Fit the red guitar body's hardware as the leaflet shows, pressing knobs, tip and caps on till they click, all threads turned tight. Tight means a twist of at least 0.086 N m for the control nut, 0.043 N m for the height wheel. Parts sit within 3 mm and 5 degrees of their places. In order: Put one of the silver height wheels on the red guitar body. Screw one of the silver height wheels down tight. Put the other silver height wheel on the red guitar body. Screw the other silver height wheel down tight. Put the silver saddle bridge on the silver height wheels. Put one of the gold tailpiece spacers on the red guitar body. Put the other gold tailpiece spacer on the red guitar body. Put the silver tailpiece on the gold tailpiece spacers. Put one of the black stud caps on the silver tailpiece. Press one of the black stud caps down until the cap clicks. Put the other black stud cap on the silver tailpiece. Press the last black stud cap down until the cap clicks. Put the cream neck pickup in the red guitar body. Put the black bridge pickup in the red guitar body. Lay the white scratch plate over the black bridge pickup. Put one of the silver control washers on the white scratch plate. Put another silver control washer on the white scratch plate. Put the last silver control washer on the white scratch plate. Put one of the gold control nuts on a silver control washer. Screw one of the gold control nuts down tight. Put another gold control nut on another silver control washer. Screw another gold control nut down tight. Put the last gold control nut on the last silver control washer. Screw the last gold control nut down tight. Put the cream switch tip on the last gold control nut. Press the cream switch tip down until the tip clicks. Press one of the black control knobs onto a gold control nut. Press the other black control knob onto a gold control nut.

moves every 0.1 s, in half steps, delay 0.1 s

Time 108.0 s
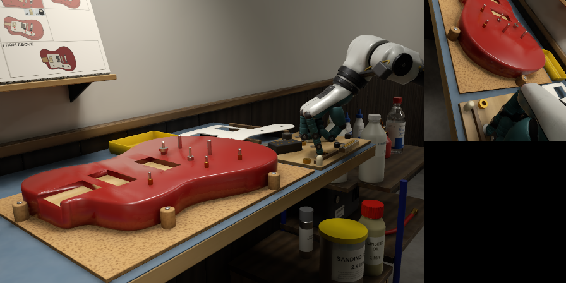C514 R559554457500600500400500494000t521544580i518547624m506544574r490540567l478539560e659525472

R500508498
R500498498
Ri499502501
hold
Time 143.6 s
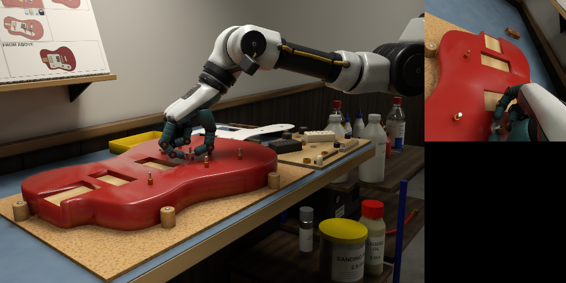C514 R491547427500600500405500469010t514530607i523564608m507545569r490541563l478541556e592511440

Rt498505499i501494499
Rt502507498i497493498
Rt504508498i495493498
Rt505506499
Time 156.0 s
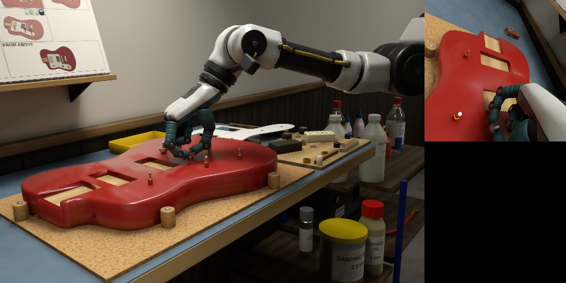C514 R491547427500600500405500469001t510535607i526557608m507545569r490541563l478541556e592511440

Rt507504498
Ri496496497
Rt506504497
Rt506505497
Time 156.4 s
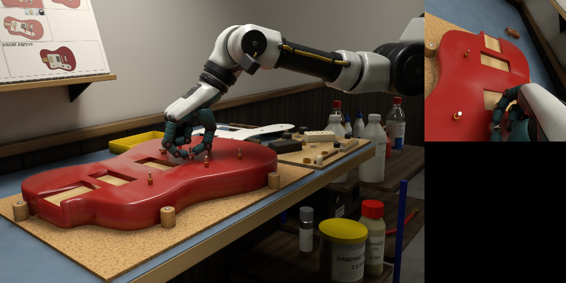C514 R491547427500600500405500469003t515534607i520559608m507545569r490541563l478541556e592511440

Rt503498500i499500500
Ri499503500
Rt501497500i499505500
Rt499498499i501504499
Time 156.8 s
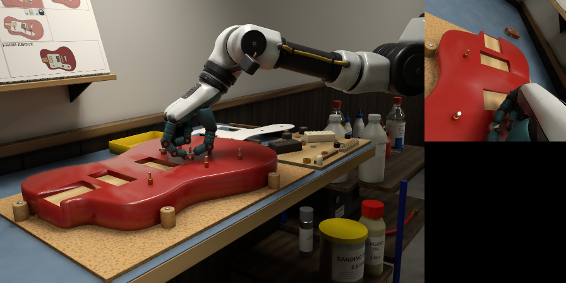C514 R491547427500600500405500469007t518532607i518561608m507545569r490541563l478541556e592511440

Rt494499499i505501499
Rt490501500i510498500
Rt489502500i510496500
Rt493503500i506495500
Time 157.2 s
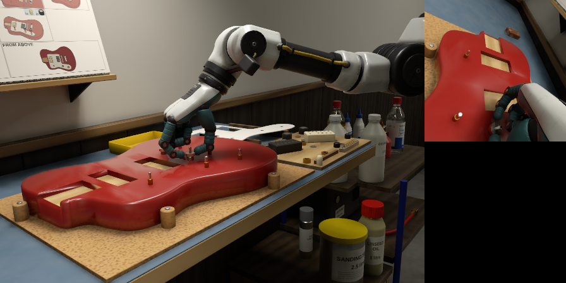C514 R491547427500600500405500469008t511530606i525563608m507545569r490541563l478541556e592511440

Rt499505499i500494499
Rt503508499i496493498
R502498500t504508499i495493498
Rt505505499
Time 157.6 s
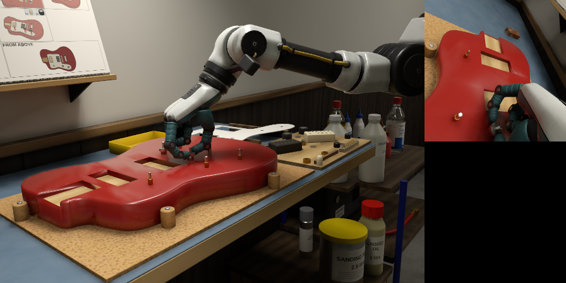C514 R491547427500600500405500469001t508535606i527556607m507545569r490541563l478541556e592511440

Ri497496498
Rt505504498i497497498
Rt506504498i496497497
Rt507504498i496497497
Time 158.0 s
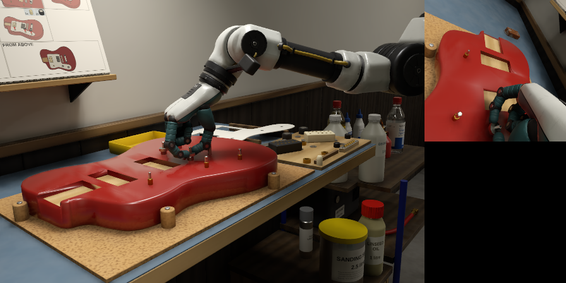C514 R491547427500600500405500469001t510535606i525557608m507545569r490541563l478541556e592511440

Rt507504498i496497498
Rt507504497i497496497
hold
Rt504505497i499495497
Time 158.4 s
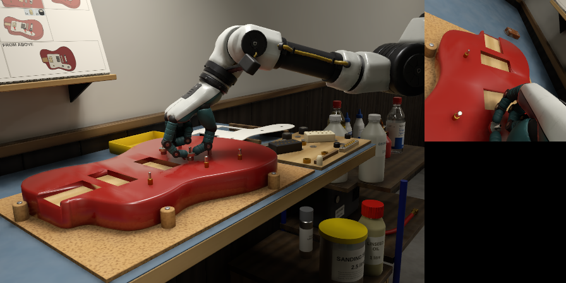C514 R491547427500600500405500469003t516534606i520560608m507545569r490541563l478541556e592511440

Rt502498500i499502500
Rt502496500i499505500
Rt500497500
Rt496498500i503502500
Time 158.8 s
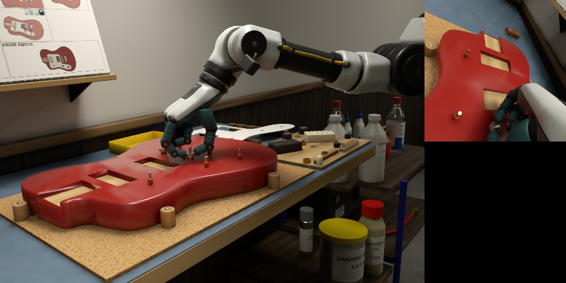C514 R491547427500600500405500469008t519531606i518563608m507545569r490541563l478541556e592511440

Rt491501500i508499500
Rt488502500i510496500
Rt491503500i508495500
Rt497505499i502495499
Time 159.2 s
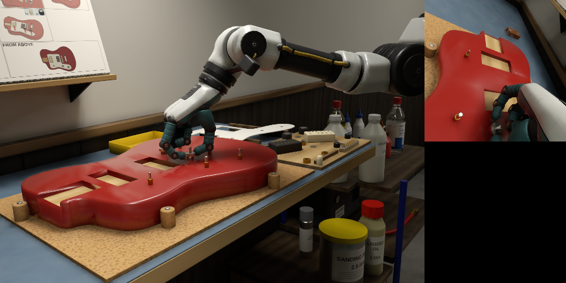C514 R491547427500600500405500469007t509531606i527562608m507545569r490541563l478541556e592511439

Rt501507499i497493498
Rt504508498i495492497
Rt505506499
Ri497497499
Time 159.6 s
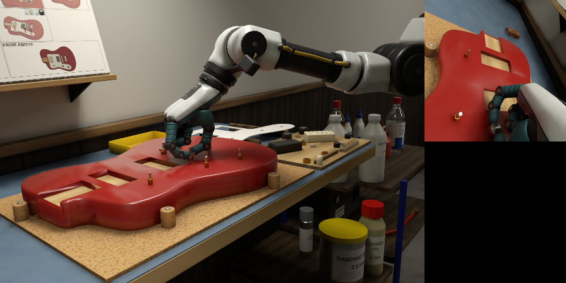C514 R491547427500600500405500469000t508536606i526556607m507545569r490541563l478541556e592511440

Rt505504498
Rt506504498i496497498
Rt507504497i496497497
Rt507504497i496497497
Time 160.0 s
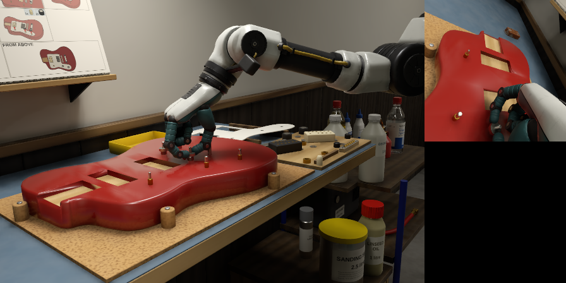C514 R491547427500600500405500469002t511534607i524557608m507545569r490541563l478541556e592511440

Rt507504497i497496497
Rt506505497i498495497
Ri499495498
Rt502498500i498501500
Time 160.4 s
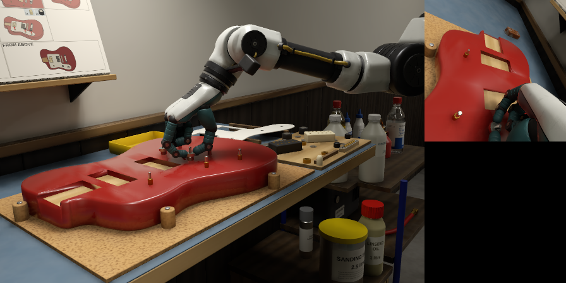C514 R491547427500600500405500469004t517534606i519559608m507545569r490541563l478541556e592511440

Rt502497500i499504500
Rt501497500i499505500
Rt498498500i502503500
Rt493500500i506500500
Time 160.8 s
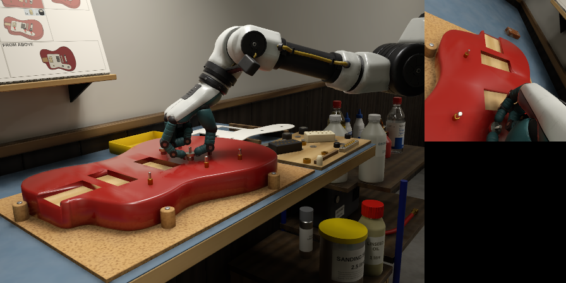C514 R491547427500600500405500469009t519530606i518564608m507545569r490541563l478541556e592511440

Rt489502500i510497500
Rt489503500i509496500
Rt494504499i504495499
Rt500506499i499494498
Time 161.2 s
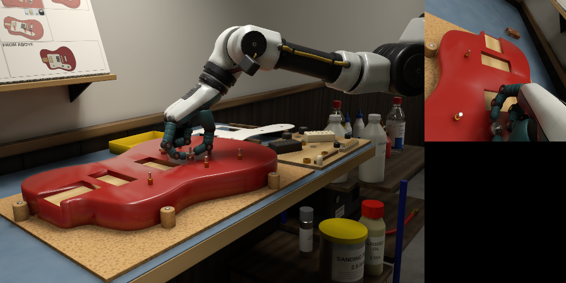C514 R491547427500600500405500469006t508532607i529561608m507545569r490541563l478541556e592511439

Rt504508498i496492497
Rt505507499i496494498
hold
Rt505504498i497497498
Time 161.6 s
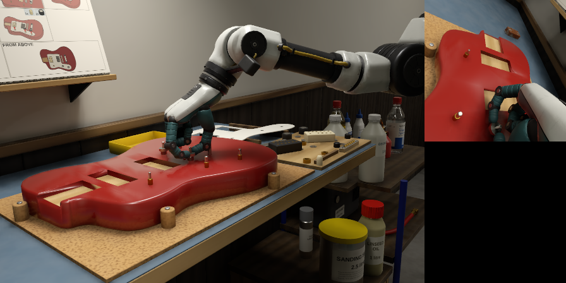C514 R491547427500600500405500469000t509535607i526556607m507545569r490541563l478541556e592511440

Ri496497498
Rt506504498i496497498
Rt507504498i496497498
Rt507504497i496496497
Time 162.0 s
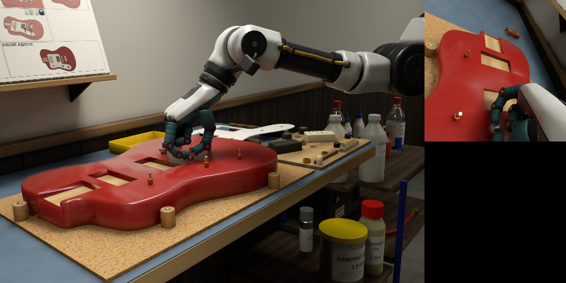C514 R491547427500600500405500469002t512534607i523558608m507545569r490541563l478541556e592511440

Rt507505497
Ri498495497
Rt502499500i499500500
Rt502498500i500503500
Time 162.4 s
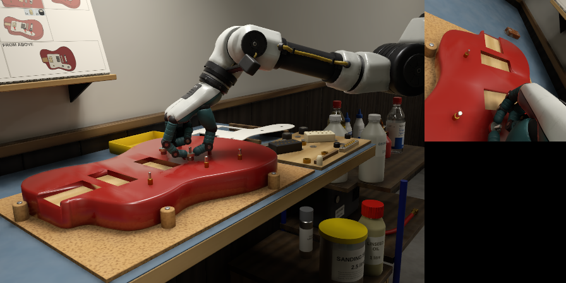C514 R491547427500600500405500469004t518533607i518559608m507545569r490541563l478541556e592511440

Rt501497499i499505500
Rt500498499i500504500
Rt495499500i504502500
Rt490501500i509498500
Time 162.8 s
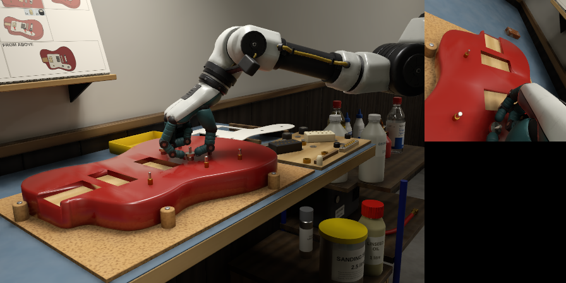C514 R491547427500600500405500469010t518530606i518564608m507545569r490541563l478541556e592511440

Rt488502500i510496500
Rt492503499i507495499
Rt498505500i501494499
Rt502507499i497493498
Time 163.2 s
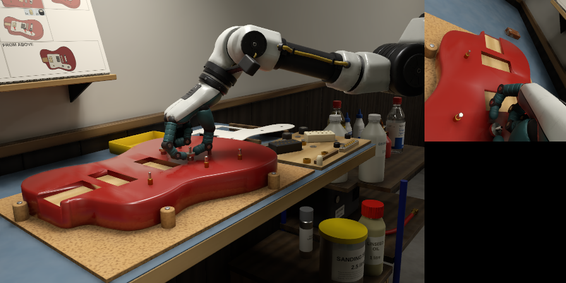C514 R491547427500600500405500469005t508532606i529560608m507545569r490541563l478541556e592511439

Rt504508498i495493498
Rt505506498
hold
Rt505504498i497497498
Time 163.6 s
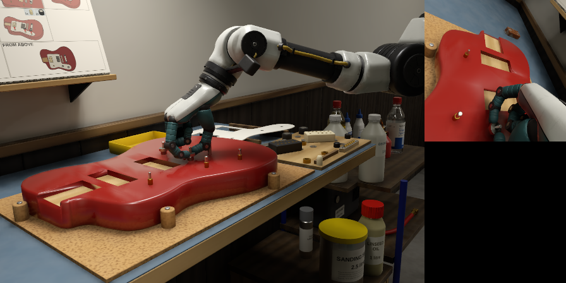C514 R491547427500600500405500469000t509535606i526556608m507545569r490541563l478541556e592511440

Rt506504498i496497498
Rt507504498
Rt507504497i496497497
Rt507504497
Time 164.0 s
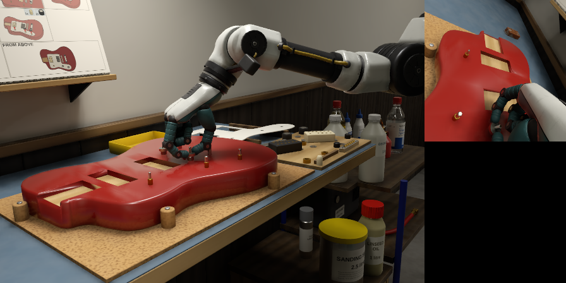C514 R491547427500600500405500469002t513534607i523558608m507545569r490541563l478541556e592511440

Ri497495497
Rt505505498
Rt502498500i499501500
Rt502497500i500504500
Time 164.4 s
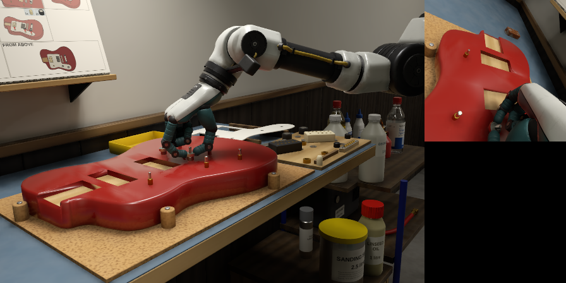C514 R491547427500600500405500469004t518533606i518560608m507545569r490541563l478541556e592511440

Rt500497500i499505500
Rt497498500i502503500
Rt492500500i507500500
Rt489502500i511497500
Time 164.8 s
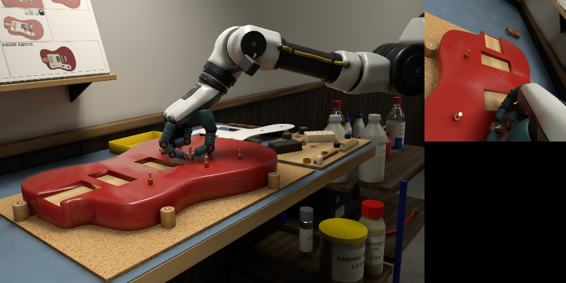C514 R491547427500600500405500468010t518530606i518564608m507545569r490541563l478541556e592511440

Rt490503500i509496500
Rt495504499i503495499
Rt500506499i498493498
Rt503508498i495492497
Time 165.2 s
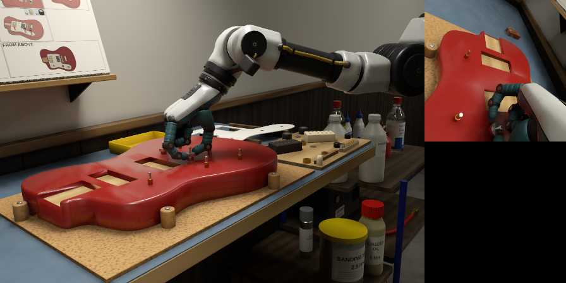C514 R491547427500600500405500469004t507533606i529559608m507545569r490541563l478541556e592511439

Rt505506499i496494498
hold
Rt505504498i497497498
Rt505504498i496497498
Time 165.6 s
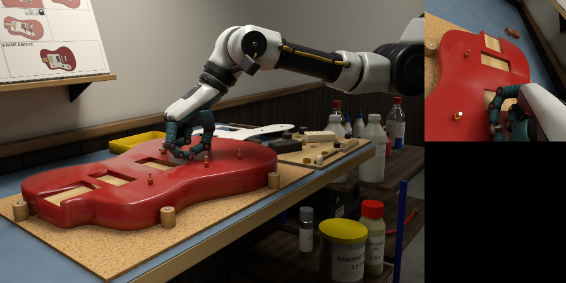C514 R491547427500600500405500469000t509535607i526556608m507545569r490541563l478541556e592511440

Rt507504498
Rt507504498i496497498
Rt507504497i496496497
Rt506505497
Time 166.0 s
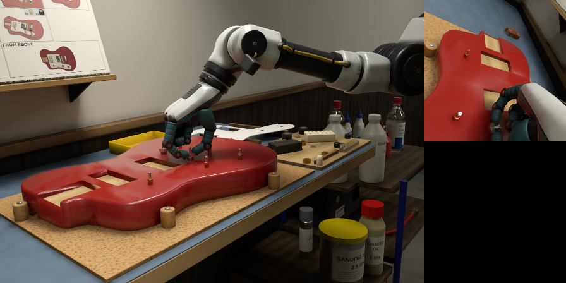C514 R491547427500600500405500469003t514534607i521559608m507545569r490541563l478541556e592511440

Rt505505497i499495497
Rt502498500i499500500
Rt502498500i499503500
Rt501497500i499505500
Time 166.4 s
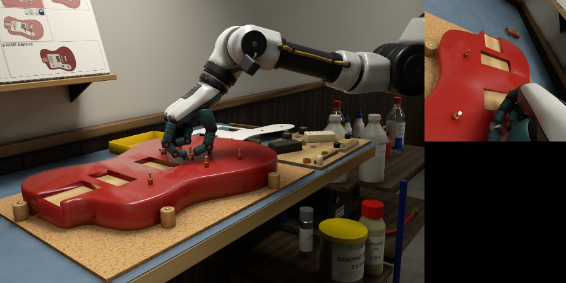C514 R491547427500600500405500469005t518532607i518560608m507545569r490541563l478541556e592511440

Rt499498499i501504499
Rt494499500i505501500
Rt490501500i510498500
Rt489503500i510496500
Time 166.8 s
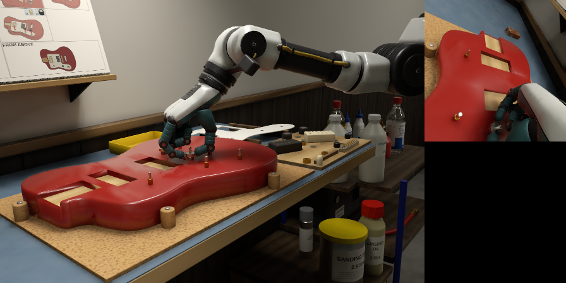C514 R491547427500600500405500469010t515530606i521564608m507545569r490541563l478541556e592511440

Rt493504500i506495500
Rt499505499i500494499
Rt503507499i496493498
Rt504508498i495493497
